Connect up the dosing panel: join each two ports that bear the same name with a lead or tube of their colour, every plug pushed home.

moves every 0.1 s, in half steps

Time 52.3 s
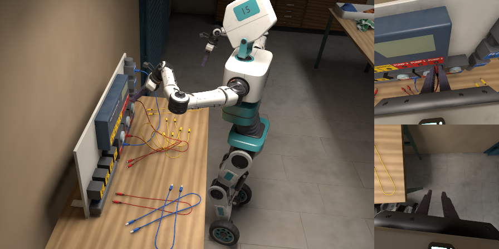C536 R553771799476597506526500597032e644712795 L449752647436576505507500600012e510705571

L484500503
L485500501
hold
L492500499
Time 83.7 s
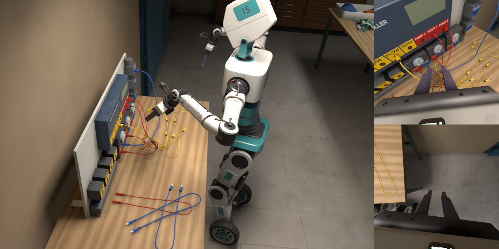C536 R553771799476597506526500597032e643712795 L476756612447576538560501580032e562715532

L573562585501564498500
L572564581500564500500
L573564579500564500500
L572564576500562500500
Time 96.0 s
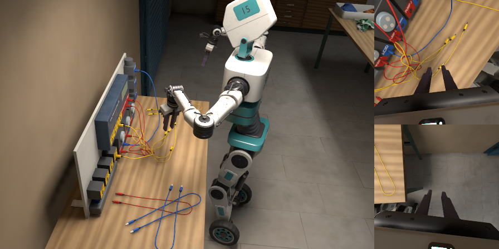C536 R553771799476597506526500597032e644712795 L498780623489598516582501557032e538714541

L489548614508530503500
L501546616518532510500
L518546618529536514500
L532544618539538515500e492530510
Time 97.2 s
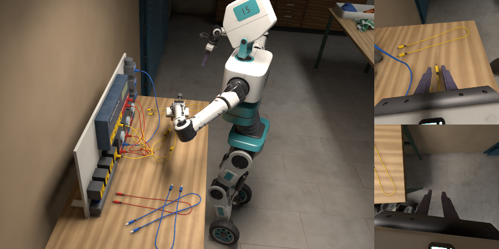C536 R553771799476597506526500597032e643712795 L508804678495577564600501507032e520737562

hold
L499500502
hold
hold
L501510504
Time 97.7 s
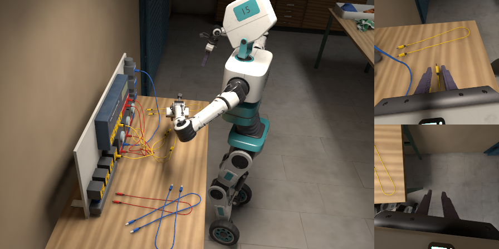C536 R553771799476597506526500597032e643712795 L508805679495577564600501507032e520737563

L501522511500498500500
L500532513500496500500
L501534511
L500528506
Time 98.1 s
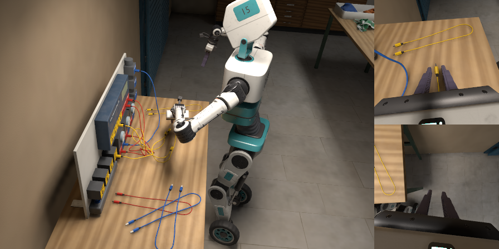C536 R553771799476597506526500597032e644712795 L508812681494577564600501509032e519741566

L499518502
L500508500
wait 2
L500500500500500500468
hold
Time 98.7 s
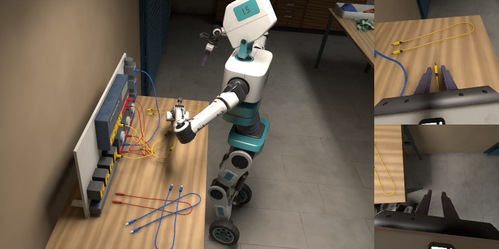C536 R553771799476597506526500597032e644712795 L508813682494577564600501509032e519743566

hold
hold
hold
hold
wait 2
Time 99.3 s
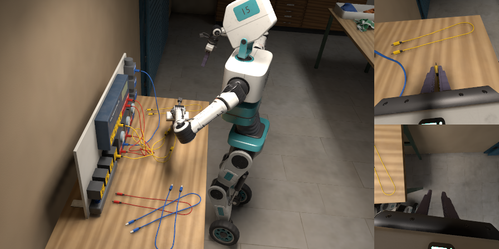C536 R553771799476597506526500597032e644712795 L508813682494577564600501509012e519743566

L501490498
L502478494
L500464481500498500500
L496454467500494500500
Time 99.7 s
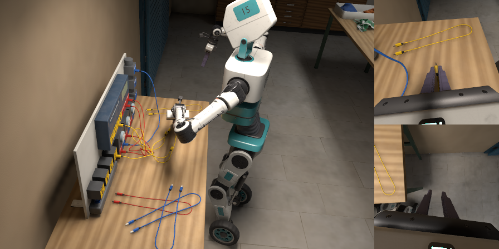C536 R553771799476597506526500597032e644712795 L508809680493577564600501509012e520740564

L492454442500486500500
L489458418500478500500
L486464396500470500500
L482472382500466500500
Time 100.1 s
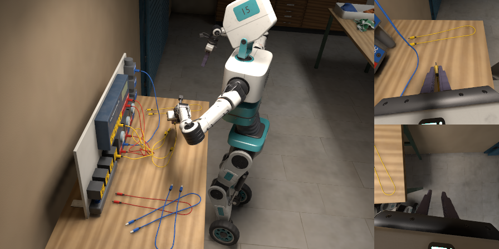C536 R553771799476597506526500597032e644712795 L506799662483577562597501526013e530730549

L479474379500464500500
L477474379500464500500
L473478379500464500500
L469482378502464501500
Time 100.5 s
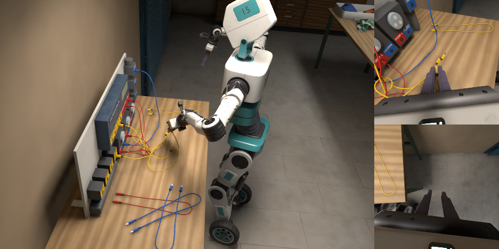C536 R553771799476597506526500597032e644712795 L501794635466576555586501551012e551711535

L461484377502462501500e585434480
L454486379500460500500
L451488380500460500500
L452492379500462500500
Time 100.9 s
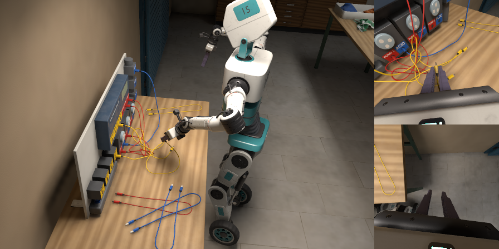C536 R553771799476597506526500597032e644712795 L492790608451576543567500574012e567698532

L450490378502462501500
L447488379501462503500
L442488384499462502500
L436490388498464499500e502498501
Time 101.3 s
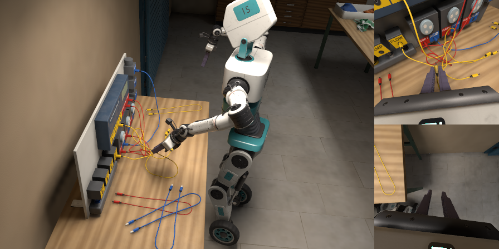C536 R553771799476597506526500597032e644712795 L480788582440575529543500590012e573692533

L428490392499466497500e487504500
L423490396499468497500e475508500
L423490403498470499500
L424490412498472499500
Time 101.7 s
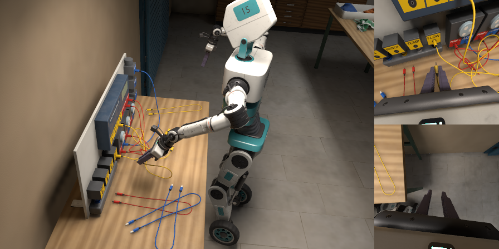C536 R553771799476597506526500597032e644712795 L464786559436576513520500598012e568694533

L425492435500478500500
L427494461500486500500
L436498483
L453498497
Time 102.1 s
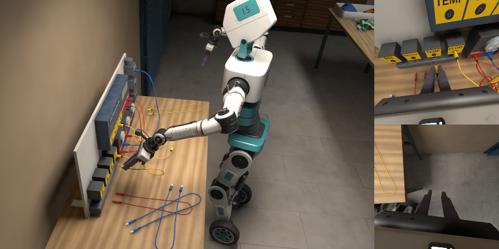C536 R553771799476597506526500597032e644712795 L449785549436577506509499600012e559702533

L472498501499498502500
L487500502
hold
hold
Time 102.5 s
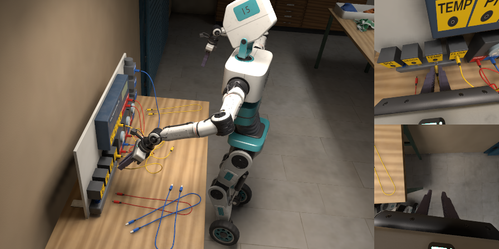C536 R553771799476597506526500597032e644712795 L445785549435576505508500600012e556704534

hold
hold
hold
L500500500
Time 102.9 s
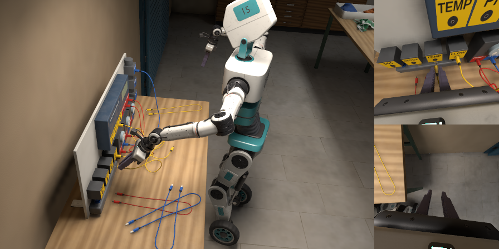C536 R553771799476597506526500597032e644712795 L445785549435576505508500600012e556704534

L494500500
L487502500
L484502499
L484500499
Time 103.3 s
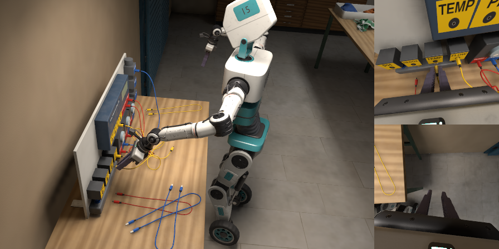C536 R553771799476597506526500597032e644712795 L442785549436576505508500600012e555706534

L485500501
L485500501
L485496501
hold
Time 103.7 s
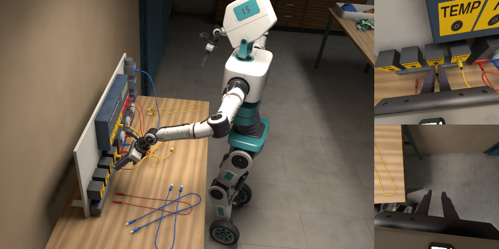C536 R553771799476597506526500597032e643712795 L440786549437577505508500600012e553708534

hold
L484492503501500504500
L477490505500500506500
L472488508501502509500
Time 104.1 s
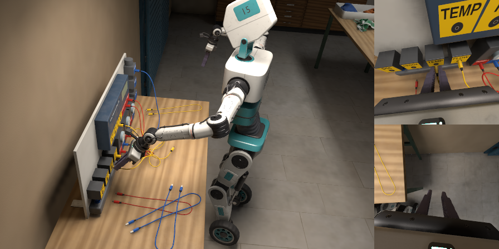C536 R553771799476597506526500597032e643712795 L440786549437577504507500600012e552708535

L465486510502502513500
L470488509504502514500
L479490508502502513500
L484492505501500509500
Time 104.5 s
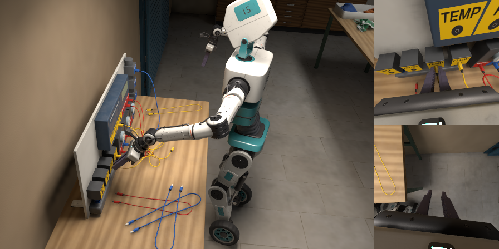C536 R553771799476597506526500597032e643712795 L438785549434575505508500600012e552709535

L488496504501500503500
L495498503501500498500
L499500502501500498500
L499500502
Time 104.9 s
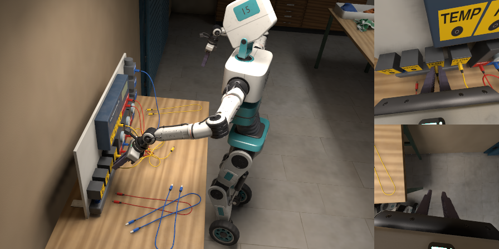C536 R553771799476597506526500597032e644712795 L438785549436576505508500600012e551709535

hold
L499500502500500500500
R498500499 L500500500
R500500500 L499500502500500500520
hold
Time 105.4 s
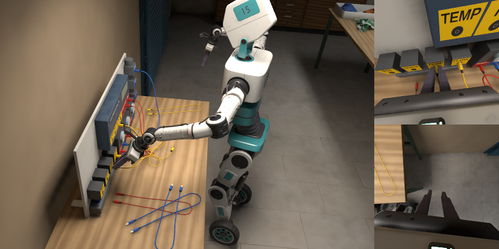C536 R552771799476597506526500597032e643712795 L438785549436576505508500600012e552709535

L499498504500502500500
L499496502
L503496499
L516492497
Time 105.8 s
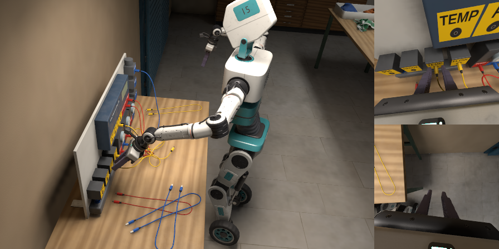C536 R553771799476597506526500597032e644712795 L438784549436576505508500600032e552708535

L532486498
L553476499500502500500
L571472502501506498500
L580480520499514489500
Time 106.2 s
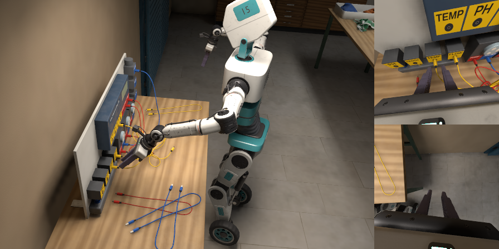C536 R553771799476597506526500597032e644712795 L449780549436576506510500599032e561699533

L583490542496526480475e541474497
L584504564494540473500e524492497
L585512579490548467500
L585516587486554466500
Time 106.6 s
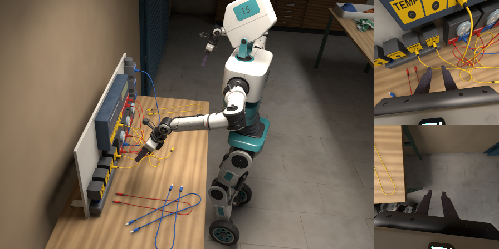C536 R553771799476597506526500597032e644712795 L468779562454587517536501593032e567696533

L584518591485556470500
L575520597487556477500
L567522602489558484500
L556524609492560491500
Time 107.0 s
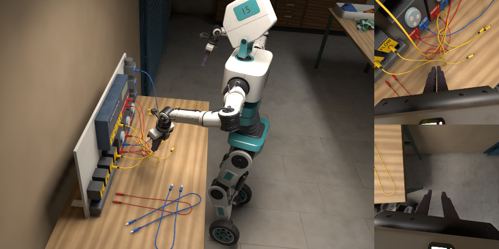C536 R553771799476597506526500597032e644712795 L484784583479596521572501569004e561699533

L548524617499560497500
L545526618500560500500
L543526618502560501500
L534524619508558501500
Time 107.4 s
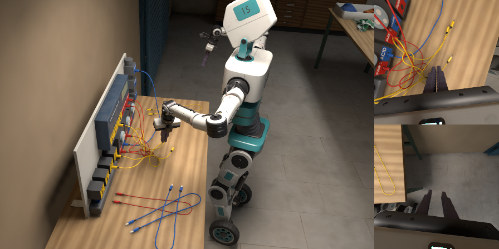C536 R553771799476597506526500597032e644712795 L494789609491596527596501530004e549710536

L524524618515556501500
L511526613525554500500
L501526610534552499500
L496524606537548496500e451562547
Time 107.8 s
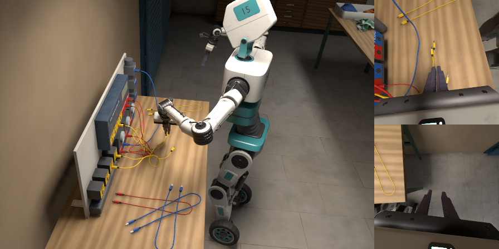C536 R553771799476597506526500597032e644712795 L497795635506590544599500488004e536726544

L494522601536544493528
L497524585527534494500
L505526567518524496500
L508524547511512497500
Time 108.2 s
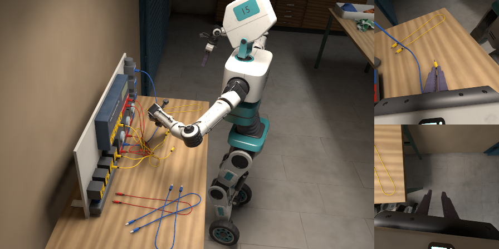C536 R553771799476597506526500597032e644712795 L497800653523579557593500463004e526739556

L509524530
L507518517
L505512510500500500500
hold
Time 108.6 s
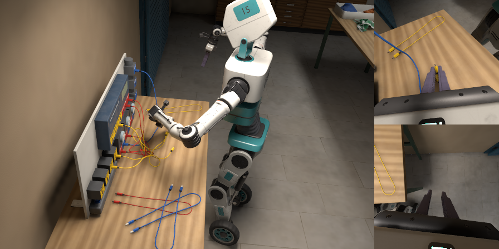C536 R553771799476597506526500597032e644712795 L499805659526577559591500460021e525743559

hold
hold
L500500500
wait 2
L503504503503498509496
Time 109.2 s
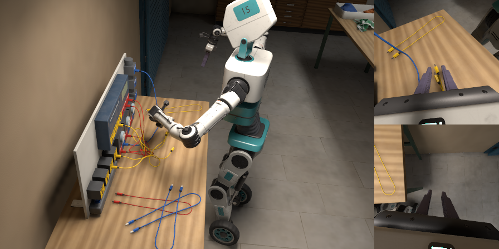C536 R553771799476597506526500597032e644712795 L499805659526577559592500460032e525743559

L506508506508494520490
L508514507511492529500
L508518509513490532500
L508520507510492522500
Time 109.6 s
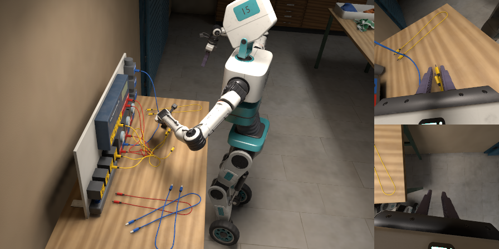C536 R553771799476597506526500597032e644712795 L500808661507575565592521466022e531741552

L505522504505498510500
L502520501
L500514500
L503508499
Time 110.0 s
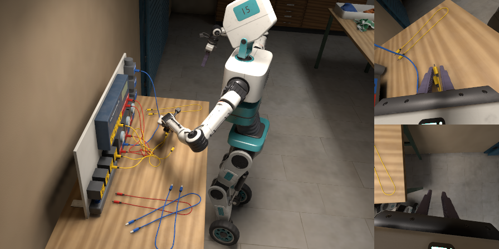C536 R553771799476597506526500597032e644712795 L501812661503574567591526467022e533742552

L505504497499498497500
L508504496495498484500
L509504497489500471500
L507504498487502468500
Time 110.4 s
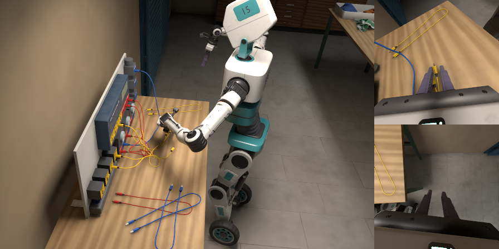C536 R553771799476597506526500597032e644712795 L502813661509575565593517467022e531744554

L507504498490500473478
L504504499494500485500
hold
L500500500
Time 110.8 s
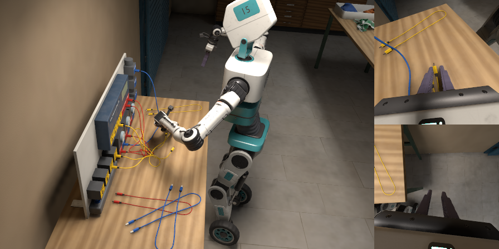C536 R553771799476597506526500597032e644712795 L504814660521577560594500466022e528746558

hold
hold
hold
hold
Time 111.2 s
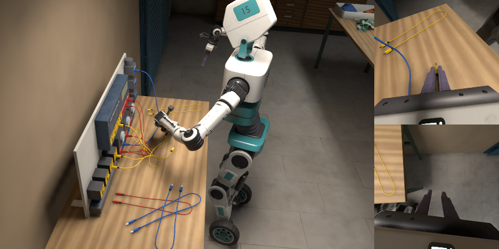C536 R553771799476597506526500597032e644712795 L503814660521577560594501466011e528745558

L499490497
L499478496
L496460488500498500500
L490442478500492500500e505460472
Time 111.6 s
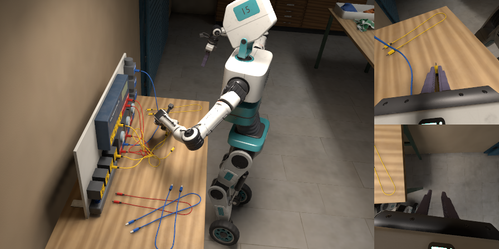C536 R553771799476597506526500597032e644712795 L503810660521577560594501467011e529743556

L481426462500480500500
L475416449500468500500
L468410439500456500500
L463408433501450498500
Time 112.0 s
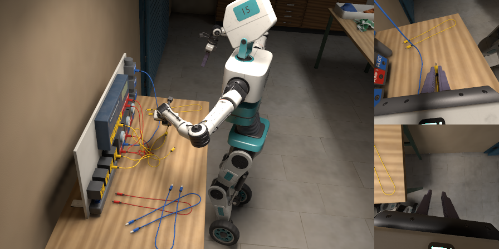C536 R553771799476597506526500597032e644712795 L497791648505577563600501491011e536728544

L463408429503450499500
L461410426502448501500
L458418418500448500500
L456426411501448498500
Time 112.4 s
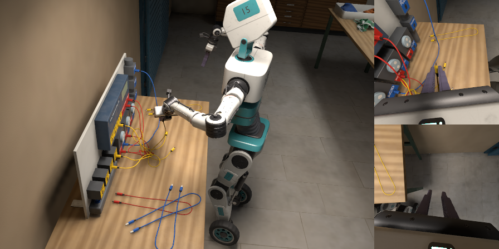C536 R553771799476597506526500597032e644712795 L490773634483577562597501526011e552706535

L454436403501448498500
L450442397500448500500e572444492
L449444394500448500500e564454498
L452448391500448500500
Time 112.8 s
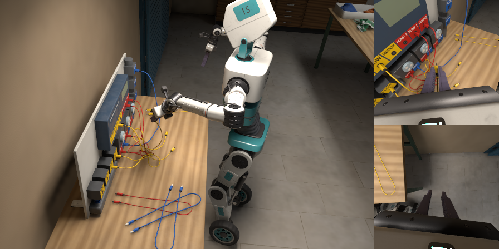C536 R553771799476597506526500597032e644712795 L478757609458577548575500566011e567693533

L452454391500448500500
L452462389500448500500
L452480385500448500500
L452498385500448500500
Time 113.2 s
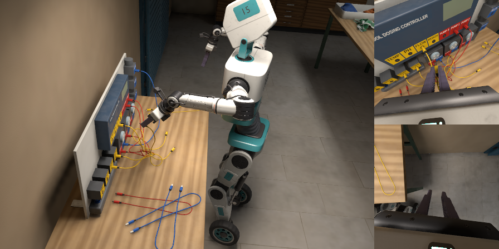C536 R553771799476597506526500597032e644712795 L469749587444577531548499588011e575685535

L450512391497450501500
L447518400497456501500
L442516428500466500500
L439510456500478500500
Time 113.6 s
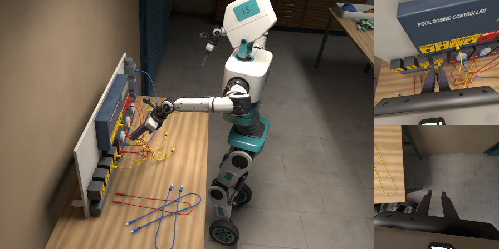C536 R553771799476597506526500597032e644712795 L456752563436577509513499599011e569682537

L445506482
L457502496499496502500
L474498502
L487498502
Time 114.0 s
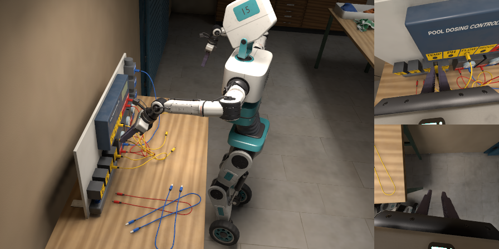C536 R553771799476597506526500597032e644712795 L447753560436577505507500600011e561688536

hold
hold
hold
hold
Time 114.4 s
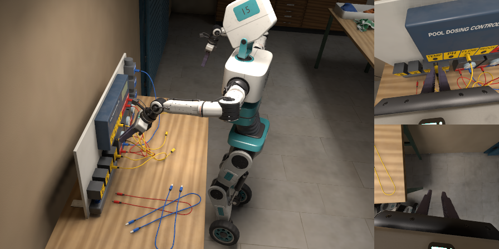C536 R553771799476597506526500597032e644712795 L446752560436576505507500600011e561688536

L493502502
L487502502
L483502501
L483500501
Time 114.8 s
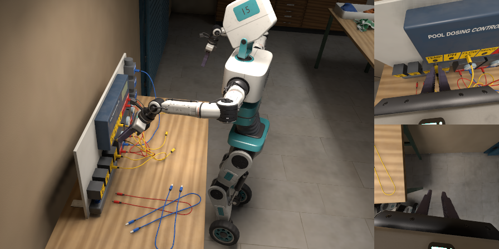C536 R553771799476597506526500597032e644712795 L444753560436576505507500600011e558690536

L485500501
L485500501
L489500503
hold
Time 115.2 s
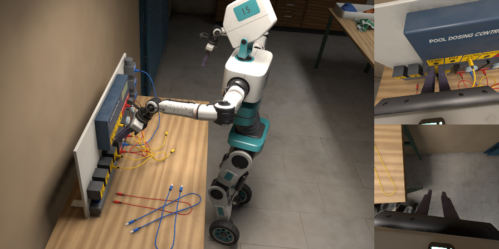C536 R553771799476597506526500597032e643712795 L441753560436577504507500600011e556693536

hold
hold
L488500504501502503500
L482498504501502504500
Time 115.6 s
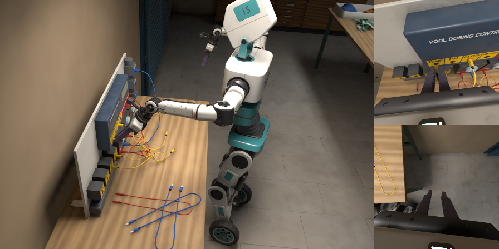C536 R553771799476597506526500597032e644712795 L440753560436576505507500600011e555694536

L477496507500502506500
L475494506501502509500
L475494506503502509500
L479494508503502509500
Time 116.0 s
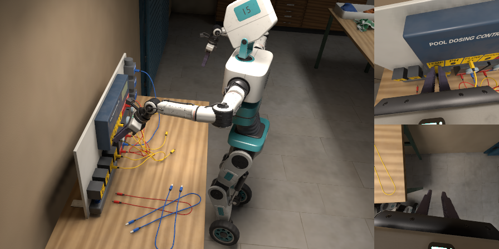C536 R553771799476597506526500597032e644712795 L439753560435576505508500600011e554696536

L487496506502502507500
L494498504501502503500
L499498504501500498500
L503500503499500496500
